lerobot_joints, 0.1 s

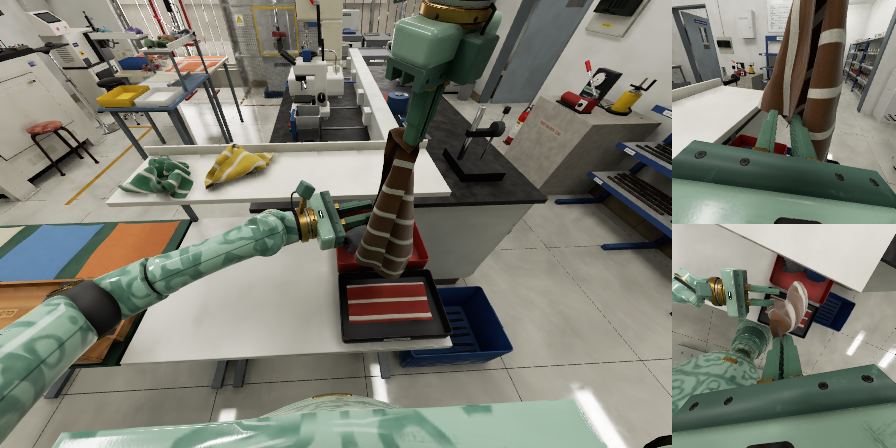R joints 138 32 -106 102 157 -108 65, 405 -128 542, 10 1 -99, 57 -82 5, 2. L joints 51 29 -70 104 92 -12 -43, 450 -90 351, 28 -96 -5, -94 -27 -20, 19. Torso joints 451. Base. Head -3 48. Camera 112 -4 687, 67 -3 -74, -5 -100 0
{"right_j1.pos": 137.6, "right_j2.pos": 31.5, "right_j3.pos": -106.4, "right_j4.pos": 102.0, "right_j5.pos": 157.3, "right_j6.pos": -107.6, "right_j7.pos": 65.0, "right_grip.pos": 2, "left_j1.pos": 51.3, "left_j2.pos": 28.6, "left_j3.pos": -70.3, "left_j4.pos": 104.5, "left_j5.pos": 92.2, "left_j6.pos": -12.2, "left_j7.pos": -42.9, "left_grip.pos": 17, "t1.pos": 451.3, "forward.pos": 0.0, "left.pos": 0.0, "turn_left.pos": 0.0, "pan.pos": -2.9, "tilt.pos": 47.9}

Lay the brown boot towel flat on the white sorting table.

{"right_j1.pos": 137.5, "right_j2.pos": 31.6, "right_j3.pos": -106.4, "right_j4.pos": 102.0, "right_j5.pos": 157.2, "right_j6.pos": -107.5, "right_j7.pos": 64.9, "right_grip.pos": 1, "left_j1.pos": 51.1, "left_j2.pos": 27.5, "left_j3.pos": -71.1, "left_j4.pos": 104.0, "left_j5.pos": 88.3, "left_j6.pos": -11.4, "left_j7.pos": -40.1, "left_grip.pos": 17, "t1.pos": 451.9, "forward.pos": 0.0, "left.pos": -0.2, "turn_left.pos": 0.0, "pan.pos": -3.1, "tilt.pos": 48.0}
